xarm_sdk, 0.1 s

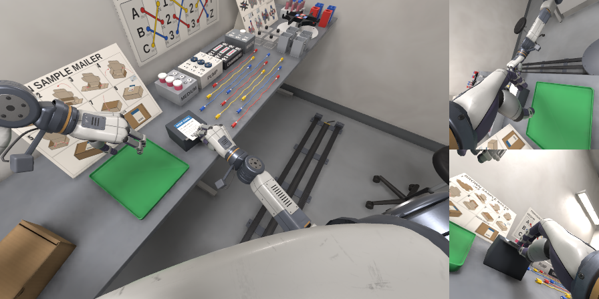R 558 -76 87, 78 41 -47, 41 22 88, 0, tips 15 40 124, 23 51 125, 6 52 125, -10 40 58, -21 40 53. L 473 131 203, 20 -4 -98, 16 99 0, 50, tips 15 -14 125, 23 -79 125, 7 -79 125, -10 -40 66, -21 -39 59. Base. Head -19 55. Camera 118 -23 612, 55 -18 -82, -32 -95 0
right.set_servo_cartesian([557.6, -76.1, 86.8, 118.0, 0.2, 117.7])
right.set_gripper_position(0)
right.move_thumb(14.9, 40.1, 123.8)
right.move_index(23.3, 51.4, 125.3)
right.move_middle(5.8, 51.5, 124.9)
right.move_ring(-9.5, 40.2, 58.3)
right.move_little(-21.3, 39.8, 53.1)
left.set_servo_cartesian([472.8, 131.2, 203.4, -179.8, 11.8, 170.7])
left.set_gripper_position(444)
left.move_thumb(14.5, -13.9, 124.5)
left.move_index(23.4, -79.2, 125.2)
left.move_middle(6.6, -78.9, 125.0)
left.move_ring(-9.7, -40.5, 65.7)
left.move_little(-21.2, -38.9, 59.5)
base.move(0.0, 0.0, 0.0)
head.move(-18.5, 54.9)

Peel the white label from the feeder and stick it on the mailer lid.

right.set_servo_cartesian([562.8, -74.0, 115.8, 118.1, 0.2, 117.7])
right.move_thumb(17.2, 55.4, 117.3)
right.move_index(22.0, 43.5, 122.0)
right.move_middle(5.3, 43.8, 120.9)
right.move_ring(-10.1, 41.1, 57.0)
right.move_little(-21.0, 40.2, 52.6)
left.set_servo_cartesian([473.2, 130.8, 203.2, -179.8, 11.7, 170.7])
left.move_thumb(14.9, -14.4, 124.2)
left.move_index(23.4, -79.4, 125.2)
left.move_middle(6.6, -79.0, 124.9)
left.move_ring(-9.8, -40.3, 65.5)
left.move_little(-21.0, -38.9, 59.0)
base.move(-0.1, 0.2, 0.0)
